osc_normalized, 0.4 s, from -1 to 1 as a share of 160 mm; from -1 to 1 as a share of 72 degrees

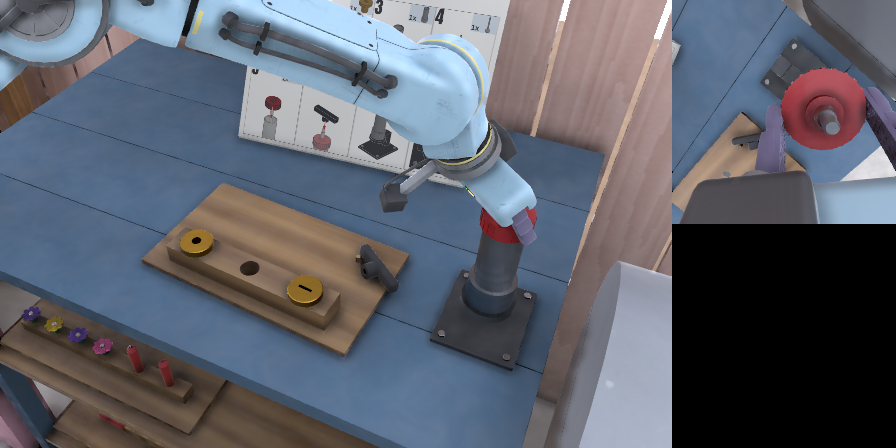R 795 -196 1008, 49 -4 -87, -8 -100 0, 56. Camera 385 -581 1483, 34 63 -69, 87 -48 -1

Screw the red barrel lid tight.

[0.096, -0.029, 0.004, -0.005, -0.001, -0.429, -0.31]
